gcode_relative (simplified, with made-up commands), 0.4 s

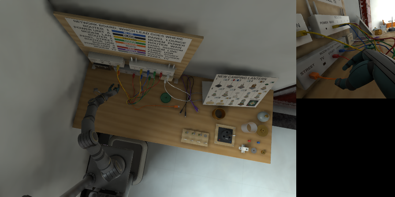R 622 121 97, 87 0 -49, 6 -99 10, 14, tips 12 21 105, 13 58 105, 5 36 62. Base. Camera 322 -166 1356, 19 2 -98, 18 -98 1

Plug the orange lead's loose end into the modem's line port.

G91 G1 X-22.0 Y-0.1 Z1.3
